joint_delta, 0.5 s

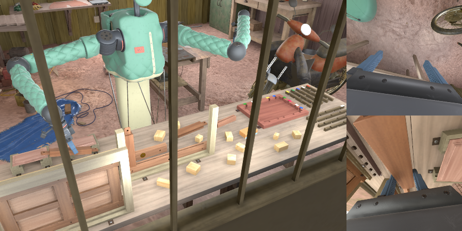R joints 58 86 -65 98 99 -67 -81, 693 -660 134, 24 25 -94, -97 4 -24, 43. L joints 87 15 80 124 87 101 41, 247 766 284, 0 0 -100, 0 100 0, 110. Torso joints 668. Base. Camera 1906 -812 1038, -73 43 -54, 51 86 0

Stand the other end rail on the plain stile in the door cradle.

R556457477625319489558490 L500500500501500500500500 T501
